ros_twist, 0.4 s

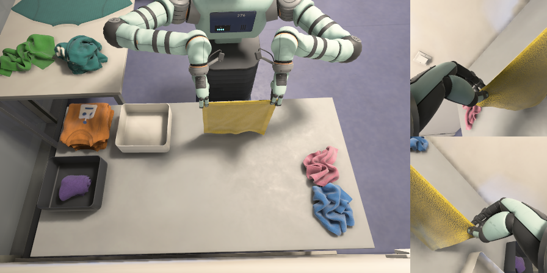R 520 -124 1033, 0 1 -100, 100 1 0, 0, tips 17 34 104, 19 47 106, 3 43 103. L 519 122 1032, 0 0 -100, -100 0 0, 0, tips 14 -34 103, 18 -47 105, 3 -46 104. Base. Camera 1013 -107 1797, -42 -2 -91, 2 100 -3

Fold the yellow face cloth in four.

right_twist: {linear: {x: 0.078, y: 0.001, z: -0.075}, angular: {x: 0.00, y: 0.00, z: 0.00}}
right_gripper: {position: 0.000}
right_thumb: {thumb_x: 0.000, thumb_y: 0.000, thumb_z: 0.000}
right_index: {index_x: 0.000, index_y: 0.000, index_z: 0.000}
right_middle: {middle_x: 0.000, middle_y: 0.000, middle_z: 0.000}
left_twist: {linear: {x: 0.080, y: 0.002, z: -0.074}, angular: {x: 0.00, y: 0.00, z: 0.00}}
left_gripper: {position: 0.000}
left_thumb: {thumb_x: 0.000, thumb_y: 0.000, thumb_z: 0.000}
left_index: {index_x: 0.000, index_y: 0.000, index_z: 0.000}
left_middle: {middle_x: 0.000, middle_y: 0.000, middle_z: 0.000}
cmd_vel: {linear: {x: 0.000, y: 0.000}, angular: {z: 0.000}}
